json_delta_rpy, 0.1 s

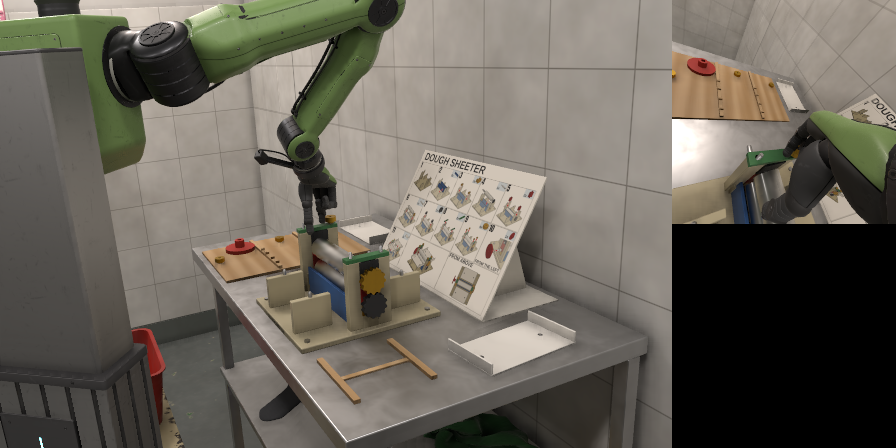R 381 -285 173, -1 -1 -100, 100 -5 -1, 43, tips 15 4 124, 15 81 125, 6 43 74, -10 41 66. Base. Camera -809 -663 533, 92 26 -28, 25 -97 -6

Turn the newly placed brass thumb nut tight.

{"arm": {"position": {"x": 6.0, "y": -2.4, "z": 0.1}, "rotation": {"roll": 0.1, "pitch": -0.3, "yaw": 0.5}, "grip": 0.48, "index": {"index_x": -0.1, "index_y": 1.5, "index_z": -0.1}}}
